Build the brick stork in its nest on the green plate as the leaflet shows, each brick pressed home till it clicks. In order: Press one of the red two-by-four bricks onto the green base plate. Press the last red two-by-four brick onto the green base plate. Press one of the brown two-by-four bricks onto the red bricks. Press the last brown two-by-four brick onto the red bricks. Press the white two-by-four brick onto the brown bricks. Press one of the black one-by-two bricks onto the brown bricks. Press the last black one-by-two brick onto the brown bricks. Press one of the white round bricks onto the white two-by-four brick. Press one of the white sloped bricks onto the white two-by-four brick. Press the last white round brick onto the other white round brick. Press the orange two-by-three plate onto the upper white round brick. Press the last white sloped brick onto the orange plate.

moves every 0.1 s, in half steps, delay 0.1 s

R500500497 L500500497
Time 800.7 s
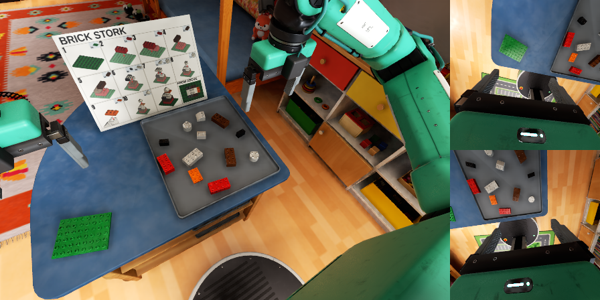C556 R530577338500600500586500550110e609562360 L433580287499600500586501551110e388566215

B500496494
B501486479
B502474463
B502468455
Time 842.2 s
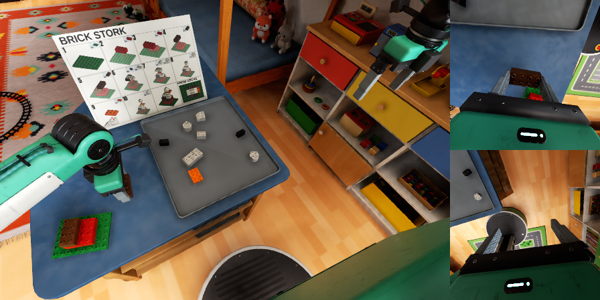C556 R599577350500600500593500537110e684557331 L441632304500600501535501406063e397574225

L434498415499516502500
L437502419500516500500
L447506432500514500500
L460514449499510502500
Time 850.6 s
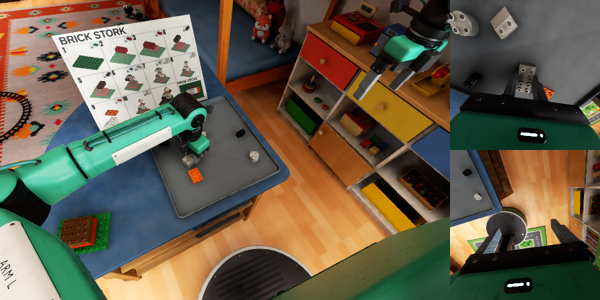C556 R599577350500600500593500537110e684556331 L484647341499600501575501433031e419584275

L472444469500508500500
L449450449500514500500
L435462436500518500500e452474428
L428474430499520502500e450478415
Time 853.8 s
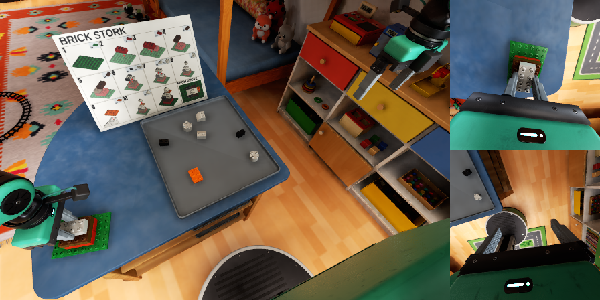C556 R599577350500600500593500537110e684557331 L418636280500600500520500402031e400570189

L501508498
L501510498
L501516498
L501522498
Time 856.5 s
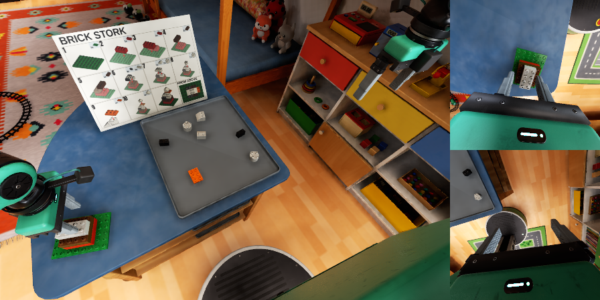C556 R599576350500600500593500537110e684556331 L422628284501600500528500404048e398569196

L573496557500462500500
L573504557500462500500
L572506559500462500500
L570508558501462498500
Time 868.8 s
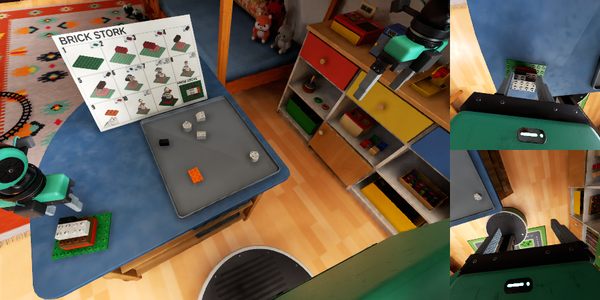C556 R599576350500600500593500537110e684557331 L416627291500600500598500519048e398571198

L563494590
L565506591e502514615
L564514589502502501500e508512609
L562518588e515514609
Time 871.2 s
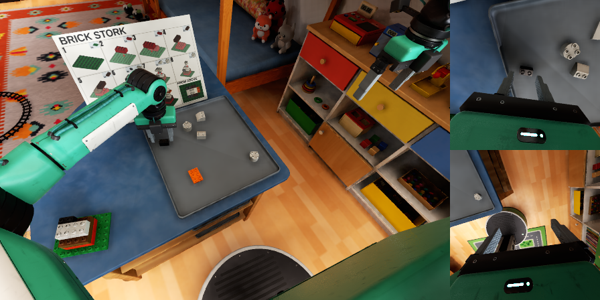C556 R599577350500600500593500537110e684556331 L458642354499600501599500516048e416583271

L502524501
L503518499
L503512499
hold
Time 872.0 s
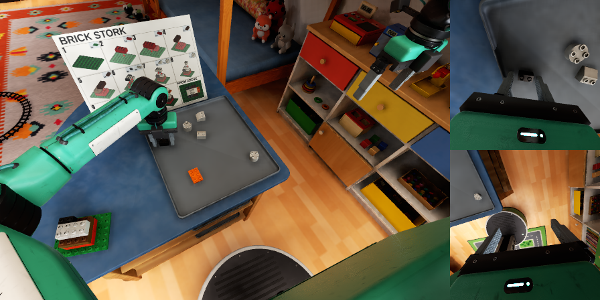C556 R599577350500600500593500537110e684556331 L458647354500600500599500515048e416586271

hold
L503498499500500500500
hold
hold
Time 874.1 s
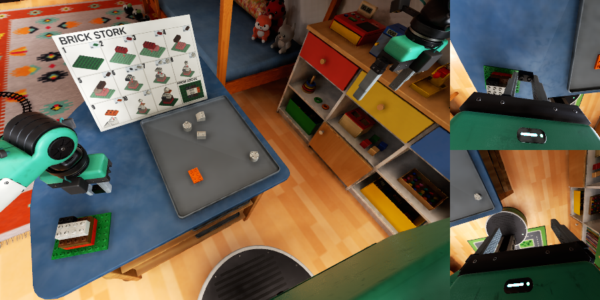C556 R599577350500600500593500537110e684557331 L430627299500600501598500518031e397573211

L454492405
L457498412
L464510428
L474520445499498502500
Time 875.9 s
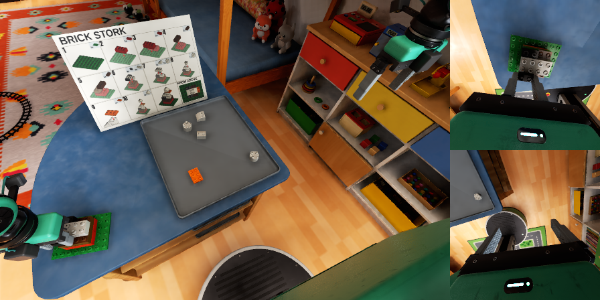C556 R599577350500600500593500537110e684557331 L416636272500600500598500521031e402568181

L503506499
L503506499
L503512499
L503516499
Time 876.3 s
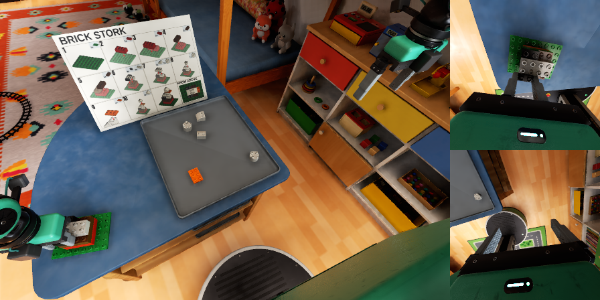C556 R599577350500600500593500537110e684557331 L416637272500600500598500521031e402568181

L501514498
L501512498
L501506498
L501502498
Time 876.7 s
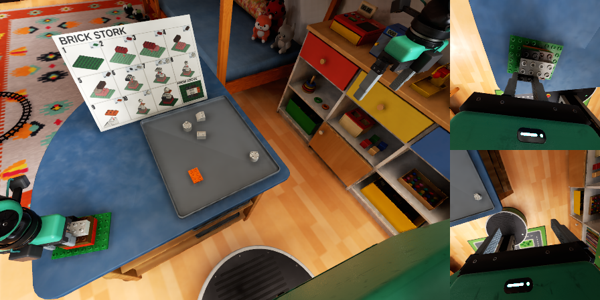C556 R599577350500600500593500537110e684557331 L416638272500600500598500521031e402568181

L503500499
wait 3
L503500499500500500515
L501500498500500500513
hold
hold
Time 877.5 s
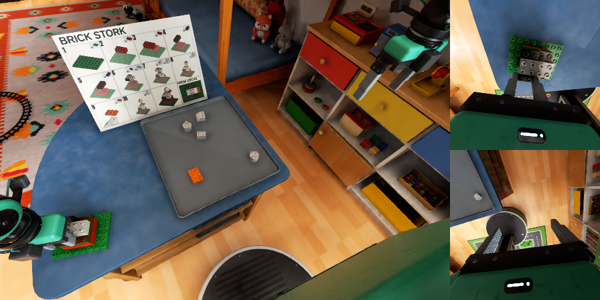C556 R599577350500600500593500537110e684557331 L416638272500600500598500521031e402569181

L503500499
L503500499
hold
hold
L503486499500500500504
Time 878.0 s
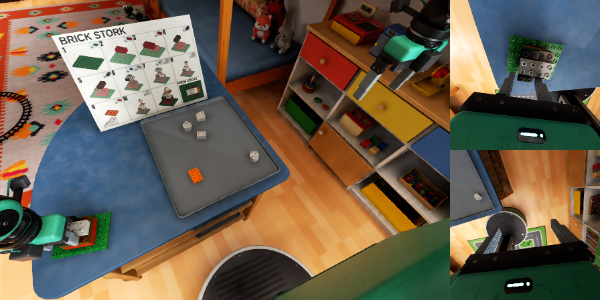C556 R599577350500600500593500537110e684557331 L416638272500600500598500521044e402569181

L503470502
L516456521
L529452545
L543464569e474512587
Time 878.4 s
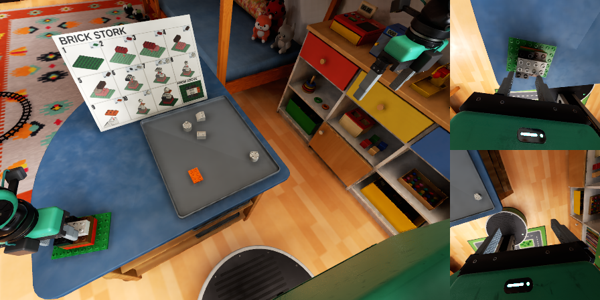C556 R599576350500600500593500537110e684557331 L417632274500600500598500521048e402569183

L552480584500498500500e477514607
L556494594e481518619
L559504593e489522621
L557508592e498518622
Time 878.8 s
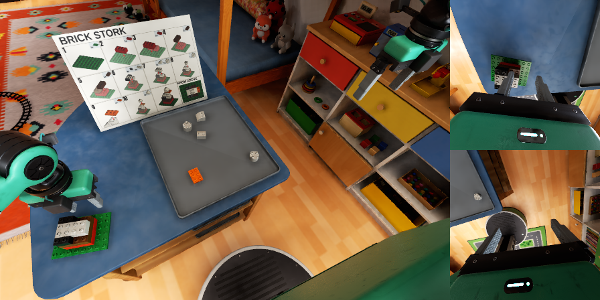C556 R599577350500600500593500537110e684557331 L427628291500600500598500521048e397572203

L557508592e504516619
L557508592
L557508592
L557508592
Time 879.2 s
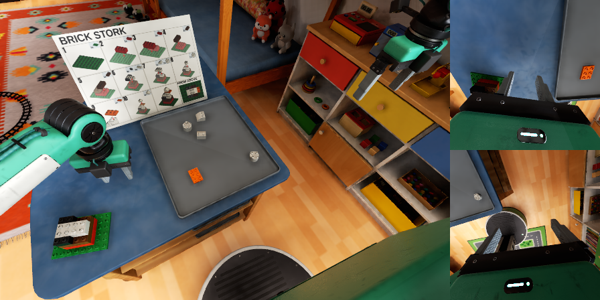C556 R599577350500600500593500537110e684557331 L440630314500600499598500521048e398575229

L556508591502498501500
L557508592e537510603
L557508592e542506599
L556508591
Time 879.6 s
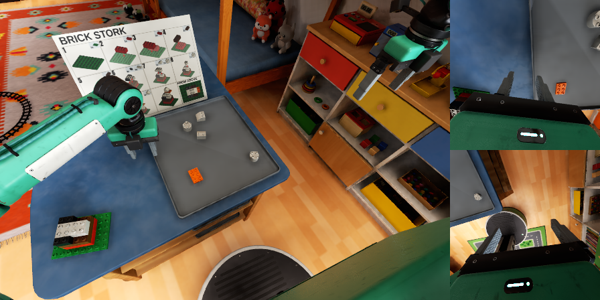C556 R599576350500600500593500537110e684556331 L452632335500600499597500522048e405578252

L556510591
L556510591503500499500
L556510591
L555510588
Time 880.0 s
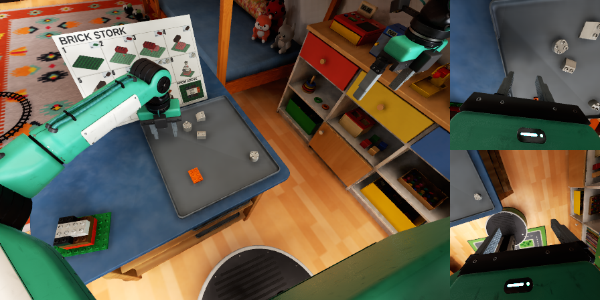C556 R599577350500600500593500537110e684557331 L464634355500600500597500522048e416580272

L552514584e570506574
L543518569e562504560
L531520553503498502500
L518520529
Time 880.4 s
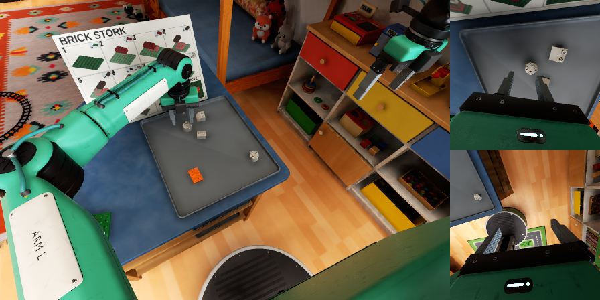C556 R599577351500600500593500537110e684556331 L474638372500600500597500523048e430581288

L507518509
L501512498
hold
hold
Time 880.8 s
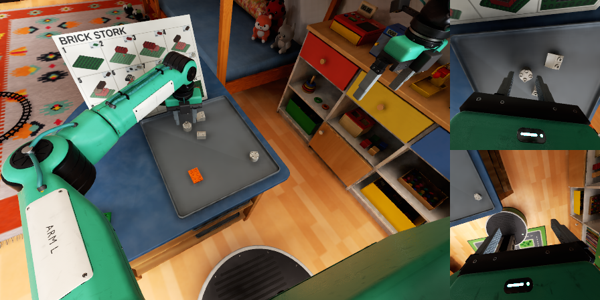C556 R599577350500600500593500537110e684556331 L475641374500600501597500523048e434582291

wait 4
L504506498
L506514497
L506522497
L504526498
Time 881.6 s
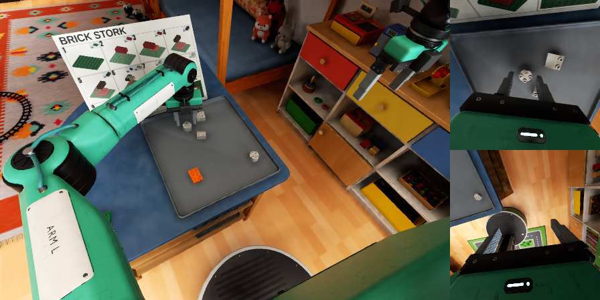C556 R599577350500600500593500537110e684556331 L476643374500600501597500523048e434583291

L501522498
L503512499
L503504499
hold
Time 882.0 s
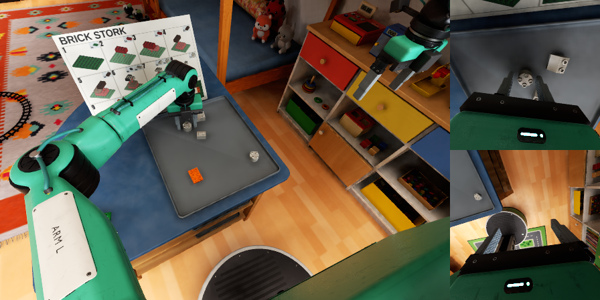C556 R599577350500600500593500537110e684556331 L476647374500600501597500523048e434586291

hold
L501498498500500500472
hold
hold
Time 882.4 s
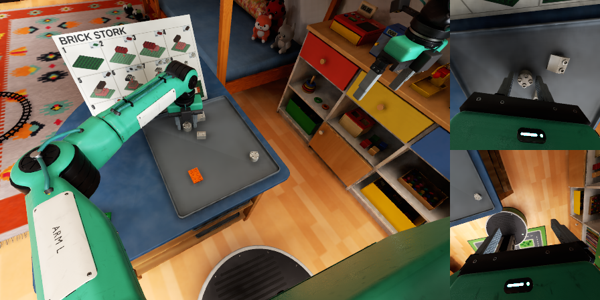C556 R599577350500600500593500537110e684556331 L476647374500600501597500523036e434586291

hold
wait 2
L503484499
L500470496500502500500
L491452476500504500500
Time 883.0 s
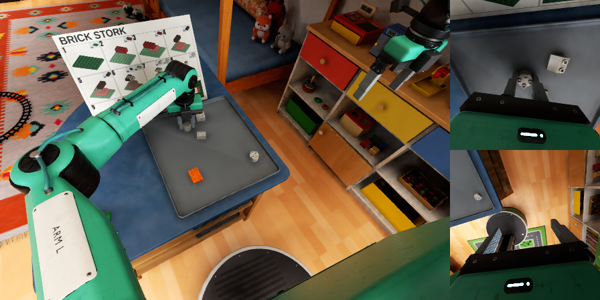C556 R599577350500600500593500537110e684556331 L476647374500600501597500523031e434585291

L478442455500508500500
L462446431500516500500e444474453
L452460416497522501500e435476436
L448474407497524501500
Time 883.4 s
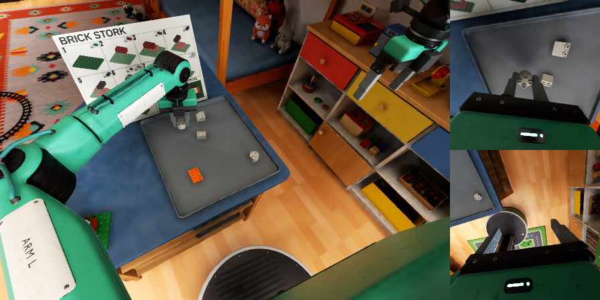C556 R599577350500600500593500537110e684556331 L471636365500600502599500516031e425580283

L447480404497524501500
L447484401498524499500
L445486400498524499500
L446488403497524501500
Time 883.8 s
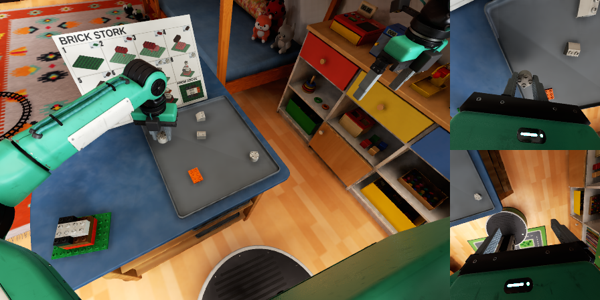C556 R599577350500600500593500537110e684557331 L459631345500600501600500499031e411578265

L446486403499524502500
L446486403499526502500e463486402
L446486403498524499500e469486398
L447486404498524499500e477488398
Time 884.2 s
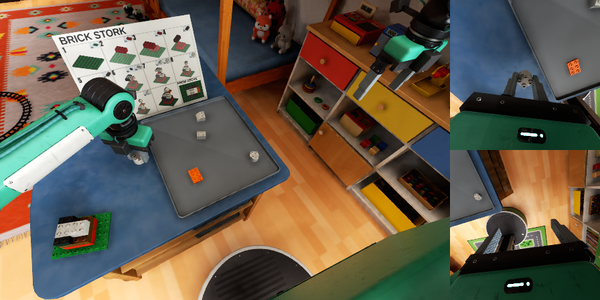C556 R599577350500600500593500537110e684557331 L449628327500600501598501483031e401576243

L446488403499524502500e480488388
L446488403499524502500e490490392
L446488403497524501500e494486388
L449492405498524499500
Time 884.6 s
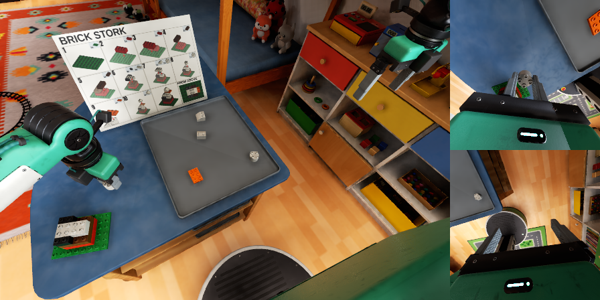C556 R599576350500600500593500537110e684556331 L435625303500600501593501463031e397573218

L451500411500524500500
L460512426499520502500
L471522443499516502500
L485524470
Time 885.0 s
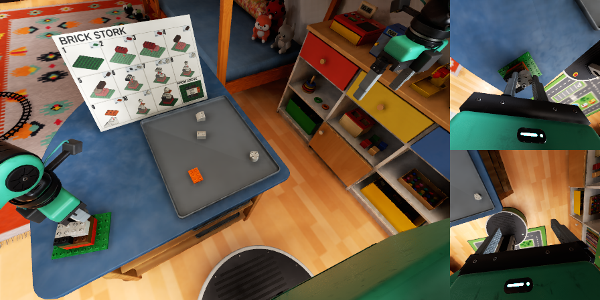C556 R599576350500600500593500537110e684557331 L424626285500600501585500447031e398570195

L496522491
hold
L503502499
hold
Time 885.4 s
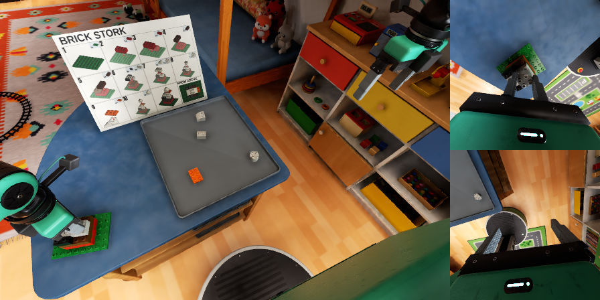C556 R599577350500600500593500537110e684557331 L422630281500600500583500444031e399570191

hold
hold
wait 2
L501502498
L501506498498500499500
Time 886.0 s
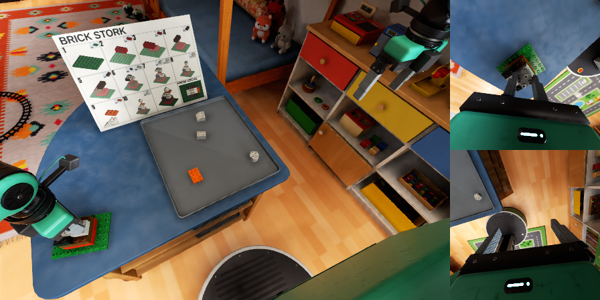C556 R599577350500600500593500537110e684557331 L422630281500600501583500444031e399570191

L501506498
L503506499
L503506499
L503506499
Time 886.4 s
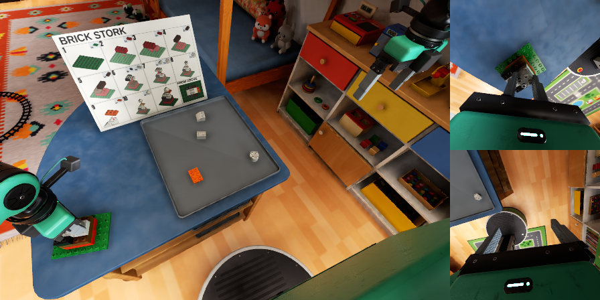C556 R599577350500600500593500537110e684557331 L422632281501600500583499444031e399570191

L501508498
L501514498
L501516498
L501516498
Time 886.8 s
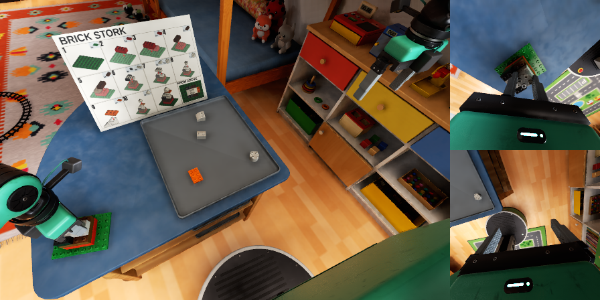C556 R599577350500600500593500537110e684557331 L422633281501600500583500444031e399570191

hold
hold
L501510498
L501502498
hold
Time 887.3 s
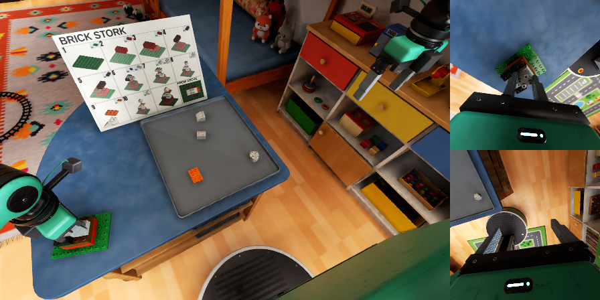C556 R599577350500600500593500537110e684557331 L422633281500600500583500444031e399570191

hold
hold
hold
L503498499500500500500
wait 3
L501498498500500500514
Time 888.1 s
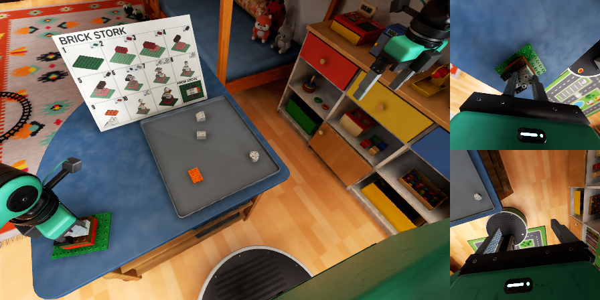C556 R599577350500600500593500537110e684557331 L422633281501600500583500444031e399570191

L501498498500500500512
hold
L503500499
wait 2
L503486499499500502505
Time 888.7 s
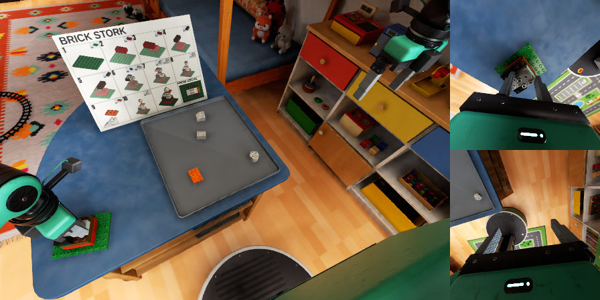C556 R599577350500600500593500537110e684557331 L422633281501600500583500444043e399570191

L503474502
L514460520500502500500
L528452540500506500500
L543464565500512500500
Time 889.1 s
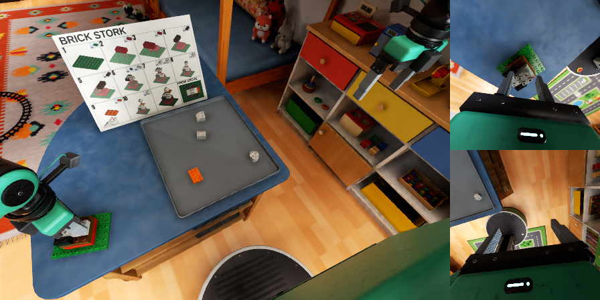C556 R599576350500600500593500537110e684557331 L423628283500600500583500444048e399570193

L554484583500516500500
L558498587500516500500
L558506587502516501500
L558510587502518501500e507510611
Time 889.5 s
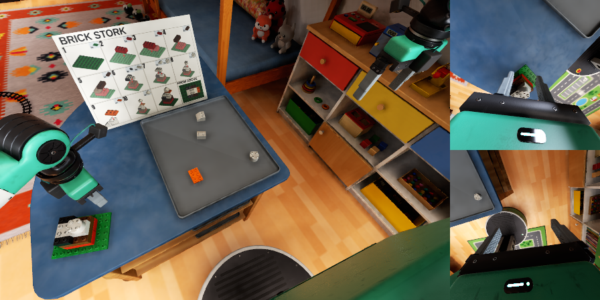C556 R599577351500600500593500537110e684557331 L433624299500600500576500435048e397573214

L557512589502518501500
L557510589502518501500
L558512587500516500500
L558512587500516500500
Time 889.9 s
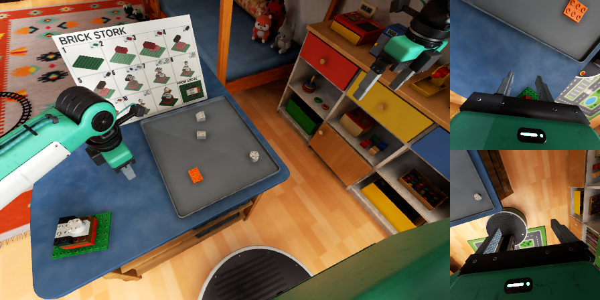C556 R599577350500600500593500537110e683557331 L445626319500600500567500426048e400575238

L558510587502518501500
L558510587503518499500e544504595
L557512589503516499500e548506591
L555512588502516501500e556512591
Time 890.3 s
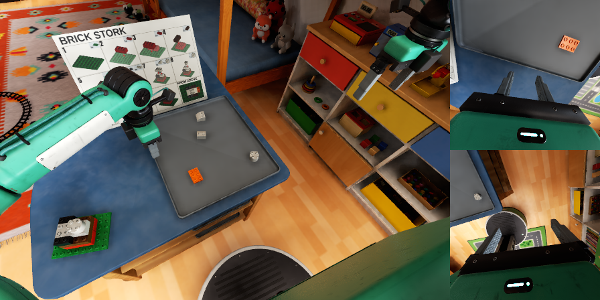C556 R599576350500600500593500537110e684557331 L457629338500600500557500418048e408577260

L558512587502518501500e559510586
L557510589502518501500
L555510588503516499500
L555512588503516499500
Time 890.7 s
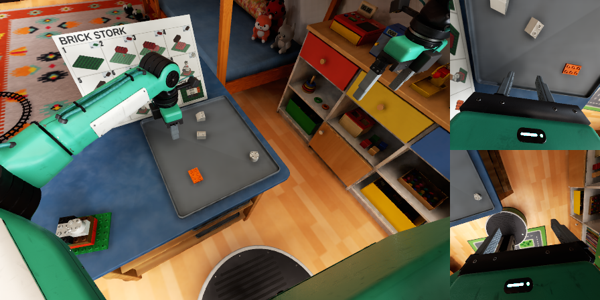C556 R599577350500600500593500537110e684557331 L469632358500600500546500411048e421578279

L555514588502518501500
L553516583502518501500
L551518579503516502500
L540520566503514502500
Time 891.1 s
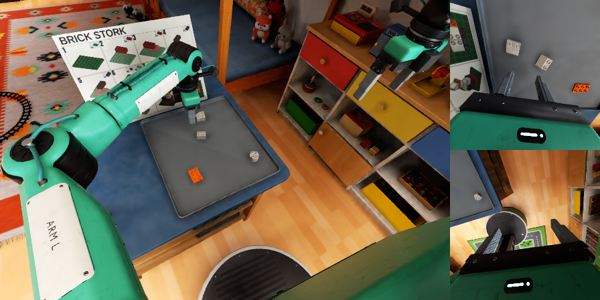C556 R599577350500600500593500537110e683557331 L481635377500600500534500406048e438579294

L530520548502512501500e563506535
L515522525e538508518
L505518508e518508508
L500512500
